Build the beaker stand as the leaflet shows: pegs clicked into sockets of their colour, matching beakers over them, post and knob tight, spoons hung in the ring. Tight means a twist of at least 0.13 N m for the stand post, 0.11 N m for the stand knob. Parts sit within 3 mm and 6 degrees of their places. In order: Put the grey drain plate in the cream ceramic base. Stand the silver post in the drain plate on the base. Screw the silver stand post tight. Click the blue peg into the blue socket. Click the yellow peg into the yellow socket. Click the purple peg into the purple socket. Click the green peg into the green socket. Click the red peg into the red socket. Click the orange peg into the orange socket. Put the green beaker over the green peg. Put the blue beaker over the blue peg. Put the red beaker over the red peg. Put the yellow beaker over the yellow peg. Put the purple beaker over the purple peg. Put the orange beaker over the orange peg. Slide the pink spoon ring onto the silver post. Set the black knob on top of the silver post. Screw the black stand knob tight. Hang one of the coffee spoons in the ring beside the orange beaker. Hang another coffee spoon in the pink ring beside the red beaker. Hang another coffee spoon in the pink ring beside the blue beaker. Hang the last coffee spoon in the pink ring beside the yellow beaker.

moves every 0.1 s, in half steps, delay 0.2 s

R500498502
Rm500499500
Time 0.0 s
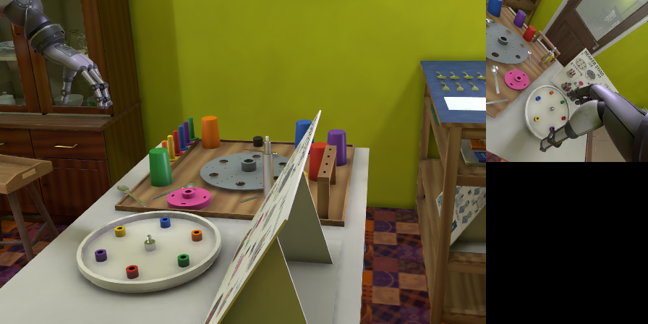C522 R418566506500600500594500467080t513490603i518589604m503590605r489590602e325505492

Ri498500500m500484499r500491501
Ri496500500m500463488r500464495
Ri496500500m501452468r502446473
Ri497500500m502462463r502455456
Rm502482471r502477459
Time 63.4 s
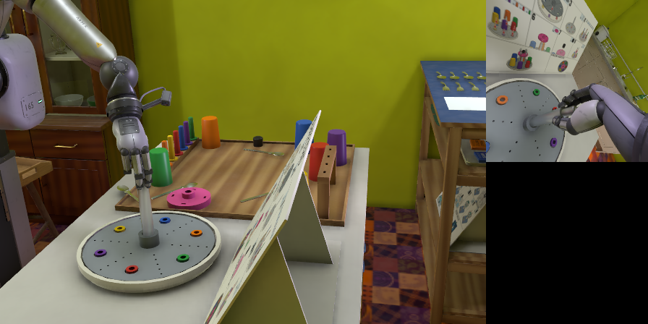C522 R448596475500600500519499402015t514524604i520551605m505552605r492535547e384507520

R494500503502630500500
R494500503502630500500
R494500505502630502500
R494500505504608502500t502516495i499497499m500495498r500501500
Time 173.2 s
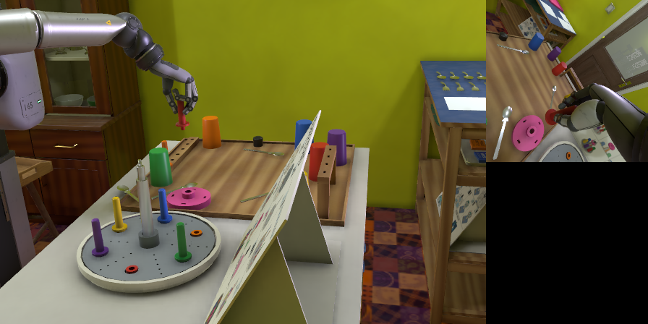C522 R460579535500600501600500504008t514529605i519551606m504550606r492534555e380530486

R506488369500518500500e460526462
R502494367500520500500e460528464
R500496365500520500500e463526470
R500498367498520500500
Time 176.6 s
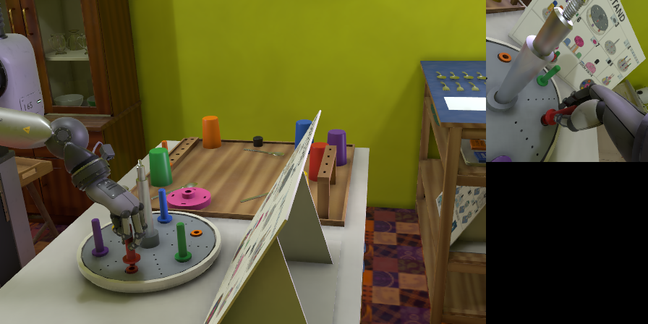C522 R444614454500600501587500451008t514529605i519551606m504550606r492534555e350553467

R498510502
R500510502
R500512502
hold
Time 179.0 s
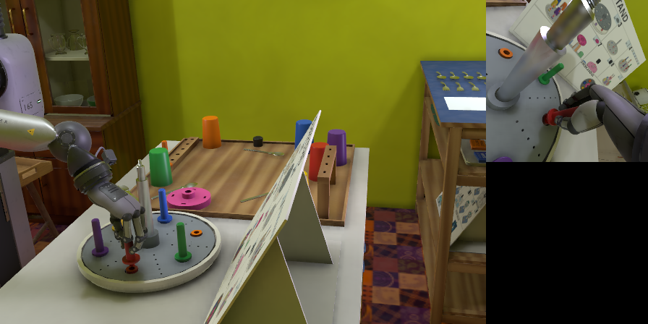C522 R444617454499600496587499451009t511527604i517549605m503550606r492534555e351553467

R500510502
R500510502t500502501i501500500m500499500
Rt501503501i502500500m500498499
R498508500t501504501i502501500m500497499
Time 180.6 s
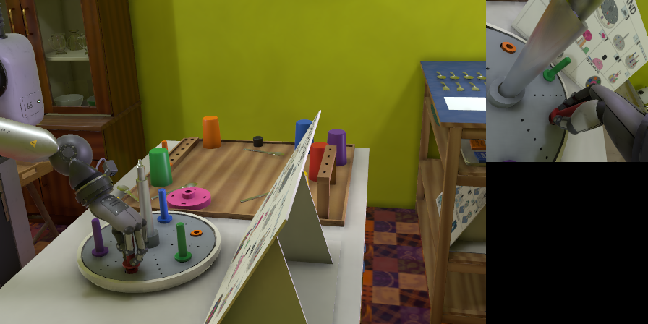C522 R445622454500600499587499451010t513526604i517548606m503549605r492534555e353554468

R494540501
R494542501
Ri500505501
Ri500507502
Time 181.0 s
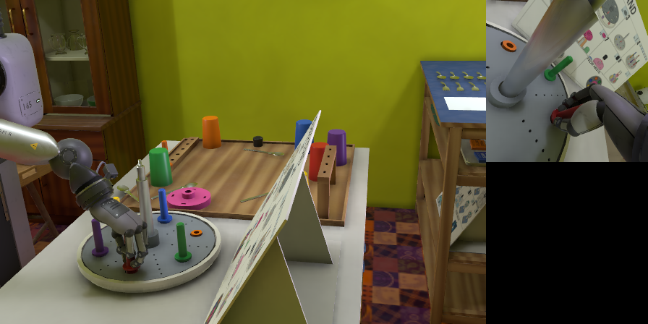C522 R445624454501600499587498451009t511525604i518547605m503548605r492534555e354554468

R498530500t500505499i499508502
R498520500m500499500
R498510500i499508502e496506498
R498502500e490510497
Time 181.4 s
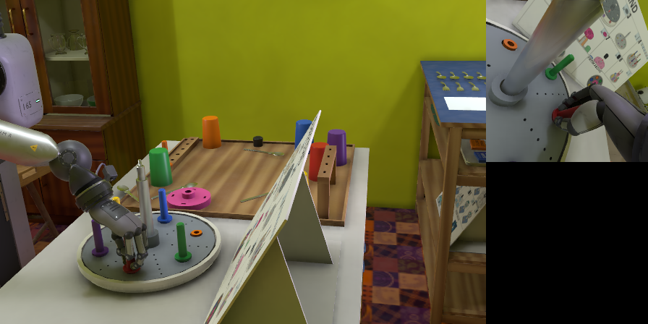C522 R445624454501600499587498451010t511526604i517548605m503548605r492534555e354554468

R498498500i501501501e494504499
Ri501501501e500500500
hold
Ri501500500
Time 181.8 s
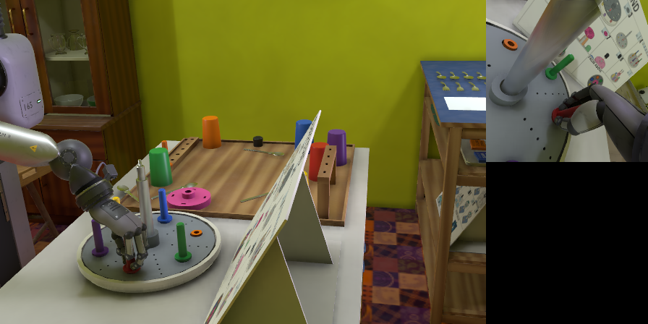C522 R444624454500600500587500451010t512526604i517549605m503549605r492534555e353555468

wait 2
Rt500502500m500499500
Rt500501500i499500500m500500501
Rt500498500i499502500m500502500
R500496502t500497500i499503500m500503500
R500486502t500496500i500505500m499505500
R500466502t500492500i500511500m500511500
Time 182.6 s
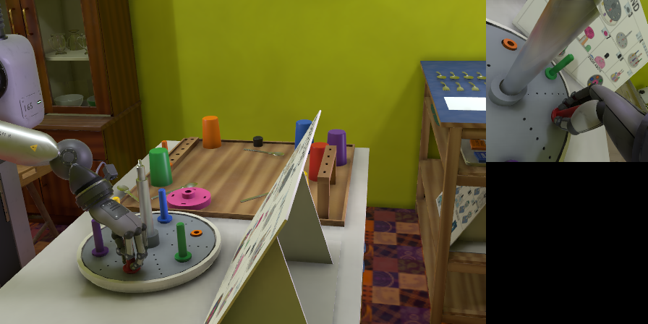C522 R444624454500600500587500451011t512525604i518549606m503550606r492534555e353555468

R498434502t501495500i501509500m501509500
R498404504i502507500m502506500
R493388513i502502500m502502500
R488382523
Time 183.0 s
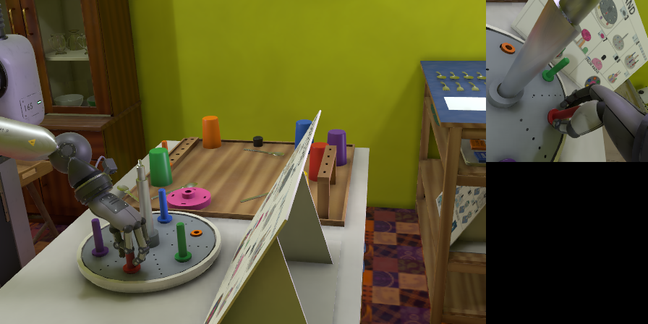C522 R444619454500600500587500451027t512519604i518558606m503559606r492534555e352554467

R475390547500498500500
R465402566500496500500
R453412584
R448418594500496502500
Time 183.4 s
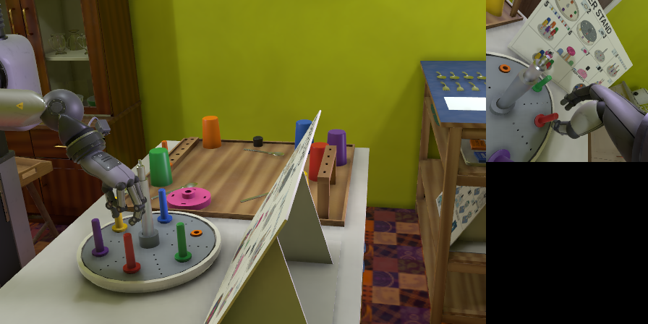C522 R443601457500600500587500451029t512518604i520561606m505561606r492534555e347551467

R446420598500496502500
R447424602500496502500
R449430604500496500500
R453438610500496500500
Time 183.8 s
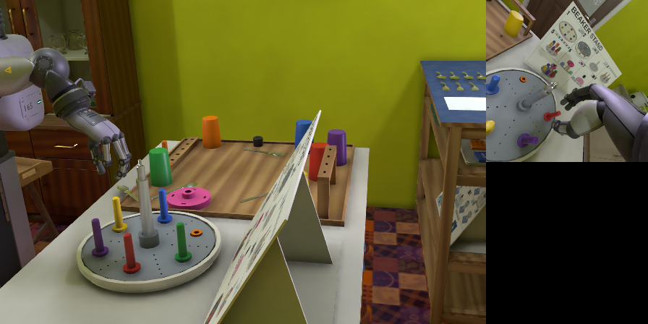C522 R435586471500600500588500453029t513518604i520561606m505561606r492534555e341552467

R464454616500494500500
R477470625e533462507
R488484630500496502500
R492494636502496502500
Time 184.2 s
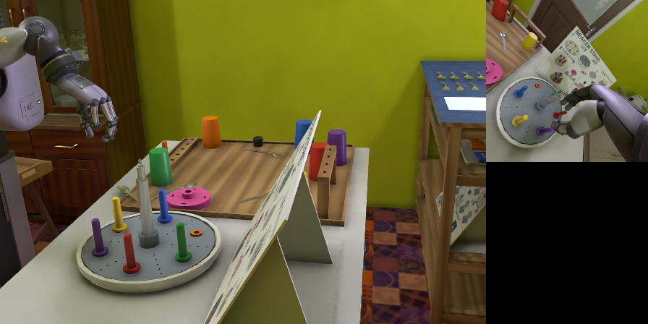C522 R427576489501600500590499456029t513518604i520561606m505561606r492534555e340549467

R495498637502494502500
R495500639
R495500639500496500500e584424547
R497502637500496500500
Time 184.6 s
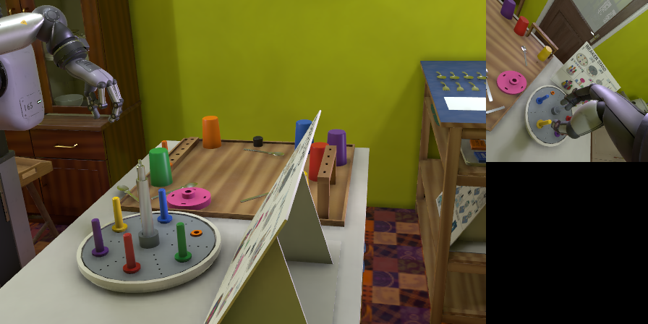C522 R426574511500600500591500458029t513518604i520561606m505561606r492534555e349539470

R502510635500494500500
R510522630
R521538622502494500500e598458584
R532552615e602476588
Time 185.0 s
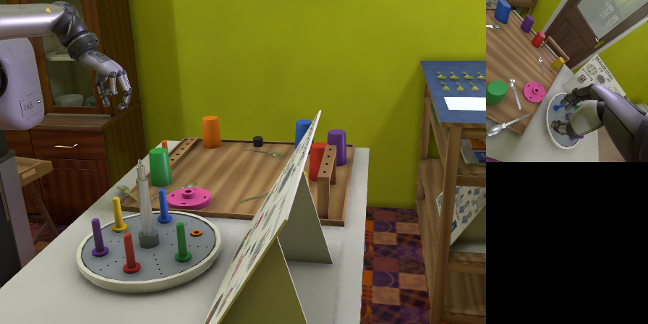C522 R425574534500600499592500460029t513518604i520561606m505561606r492534555e363526479

R542564610502496500500e602494592
R546568608502496500500e599504598
R548572608500494500500e593516601
R546572606e585524601
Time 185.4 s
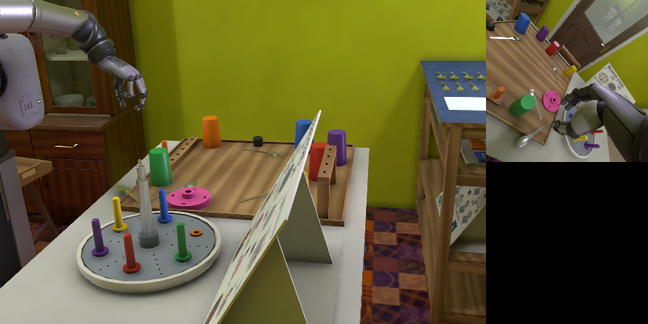C522 R430582554499600500593500462029t513518604i520561606m505561606r492534555e381520494

R540576592500494498500e574534593
R532576577
R522566552
R511552529
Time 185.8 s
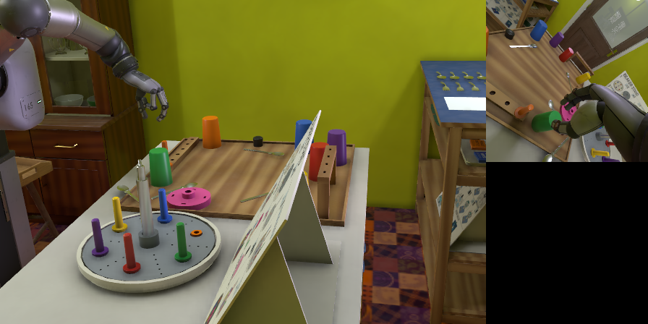C522 R438594571499600499594501465029t513518604i520561606m505561606r492534555e396524511

R505532512502498500500
R500514504
hold
hold
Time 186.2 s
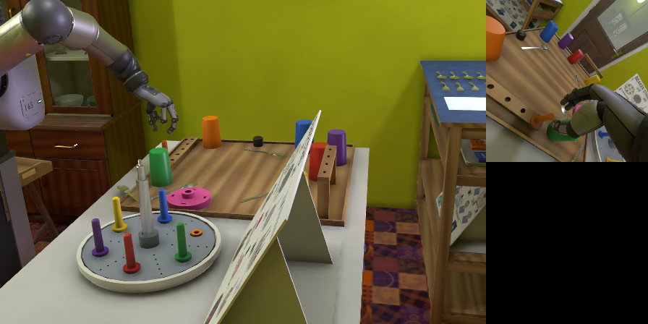C522 R442604577500600500594500466029t513518604i520561606m505561606r492534555e402528519

hold
hold
R498500500
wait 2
R498508500
R498518500
R498536502
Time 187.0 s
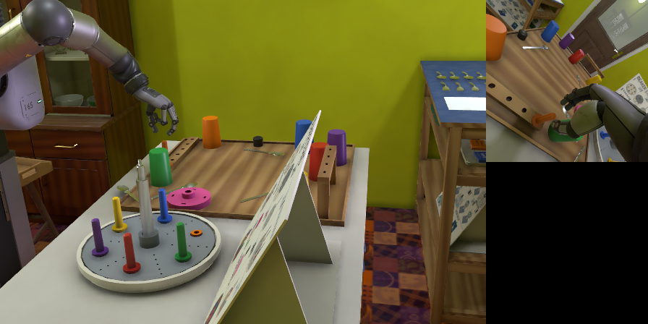C522 R441605577500600500594501467029t513518604i520561606m505561606r492534555e402529518

R500550502e517530510
R500560502e519536512
R500562500500500498500e519538512
R498552500
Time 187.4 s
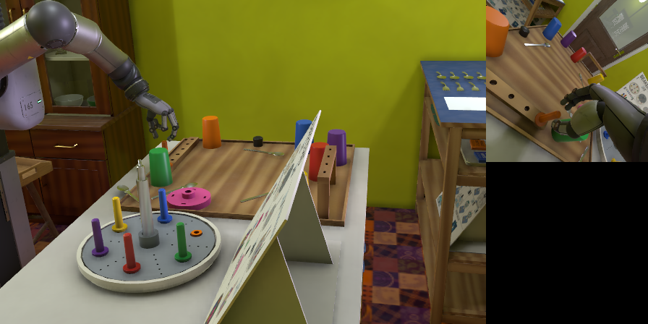C522 R441610577499600500594501467029t513518604i520561606m505561606r492534555e403531519

R498538500
hold
hold
R500502502
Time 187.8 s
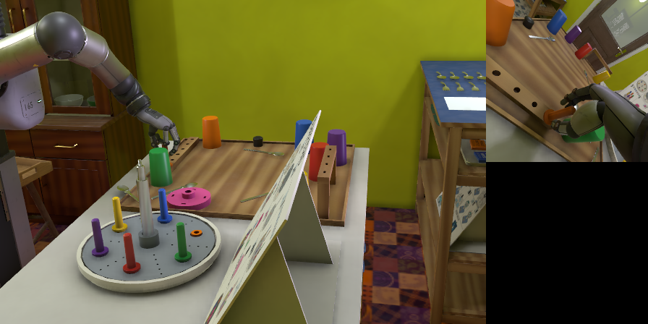C522 R441619577500600500594500467029t513518604i520561606m505561606r492534555e406536521

hold
hold
hold
Rt501508501i498496501m498496501
hold
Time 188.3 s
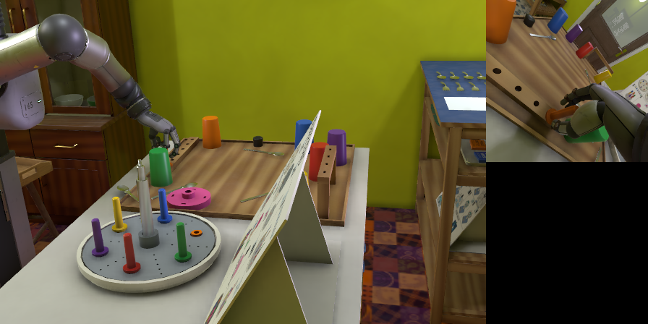C522 R442620577500600500594500467029t513518604i520561606m505561606r492534555e406537521

Rt501508501
Rt501505500i500495500m500495500
Ri500494499m500494499
Ri500494499m500494499
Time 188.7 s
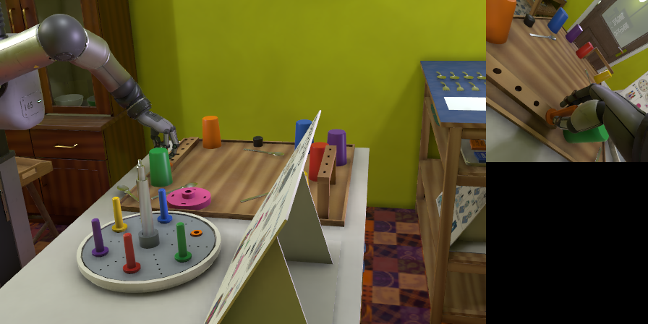C522 R441620577500600500594500467018t514526605i518557607m503557607r492534555e406537521

Ri499495499m500495499
hold
Rt500501500
Rt499503499i500497499m501497499
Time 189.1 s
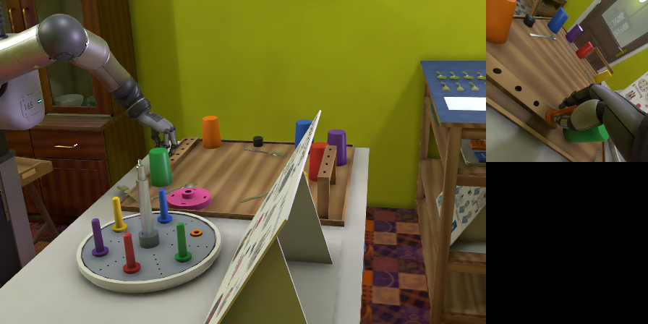C522 R441620577500600500594500467011t514527605i518551606m503551606r492534555e406537521

Rt499504498i500496499m501496498
Rt499505498i501495499m501495498
Rt499506498i501495499
Rt499508498m500495499
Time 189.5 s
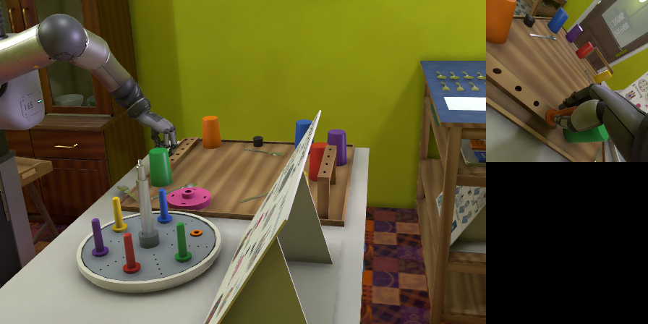C522 R441620577500600500594500467009t513527605i518549605m504549605r492534555e406537521

R498490500t499509498
R498474500
R502450500
R506424495
